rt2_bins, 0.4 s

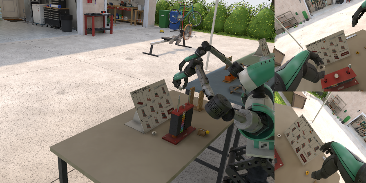R 558 -226 382, 0 0 -100, 99 17 0, 81, tips 15 -1 124, 21 94 125, 4 95 125, -13 95 122, -28 95 107. L 523 64 361, -5 -28 -96, -98 18 0, 20, tips 15 -30 124, 24 -64 126, 6 -65 125, -10 -43 56, -22 -42 51. Base. Camera 176 1552 907, 37 -85 -37, -91 -42 5

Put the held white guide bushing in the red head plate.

0 128 127 128 128 128 129 42 128 128 128 128 128 128 128 128 128 128 128 128 128 128 128 124 58 128 108 132 116 241 128 128 128 128 128 128 128 128 128 128 128 128 128 128 128 128 128 128
